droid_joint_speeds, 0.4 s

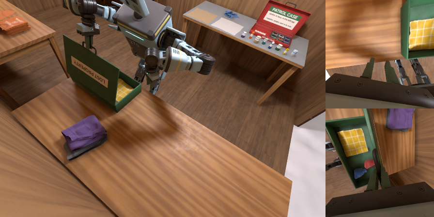R joints 143 21 -82 94 100 -100 -15, 495 -58 373, 29 0 -96, 96 0 29, 9. L joints 144 68 -101 122 -74 97 32, 400 323 239, 0 0 -100, -38 -93 0, 30. Torso joints 407. Base. Camera 959 708 941, -53 -25 -81, -56 82 11

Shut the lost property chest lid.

[0.00, 0.08, 0.02, 0.37, 0.19, 0.01, 0.30, 1.00, 0.00, 0.00, 0.00, 0.00, 0.00, 0.00, 0.00, 0.73, -0.002, 0.000, 0.000, 0.000]
